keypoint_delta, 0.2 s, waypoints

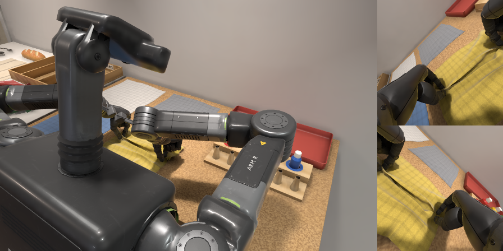R -64 565 652, 0 100 0, 44 0 90, 0, tips 15 34 124, 17 53 124, 7 42 71, -10 40 61, -21 39 56. L -222 564 761, 0 100 0, -63 0 -78, 0, tips 15 -36 124, 18 -49 124, 6 -45 62, -10 -43 56, -22 -42 51. Base. Camera 1380, 2 56 83, 100 -3 0

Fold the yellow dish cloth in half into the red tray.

R501503501499500495503500503t499500500i498510502m499501503r500500501l500500501 L500497500t503470486i504524486m500500500r500500500l500500500 B500500500
